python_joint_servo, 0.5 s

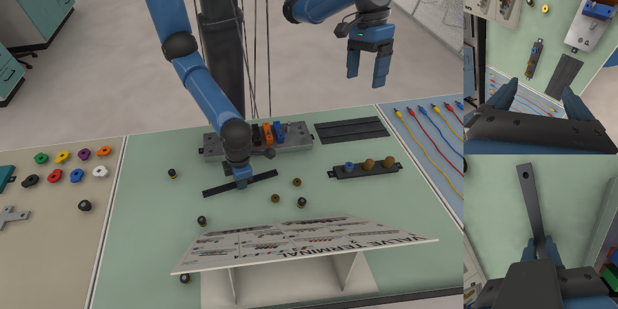R joints -9 5 78 0 -82 103, 453 -157 14, 0 0 -100, -100 6 0, 22. L joints 0 -7 134 0 -107 85, 426 215 262, 34 0 -94, -94 9 -34, 88. Torso joints 830. Base. Camera 807 -270 659, -58 16 -80, 35 93 -7
right.servo_j([-0.155, 0.082, 1.359, 0.002, -1.439, 1.790])
right.gripper.move(0.022)
left.servo_j([-0.005, -0.117, 2.338, -0.004, -1.870, 1.486])
left.gripper.move(0.088)
torso.move(0.830)
base.move(0.000, 0.000, 0.000)

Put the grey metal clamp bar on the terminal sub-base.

right.servo_j([-0.170, 0.054, 1.460, 0.001, -1.511, 1.815])
right.gripper.move(0.009)
left.servo_j([-0.004, -0.120, 2.341, -0.004, -1.870, 1.485])
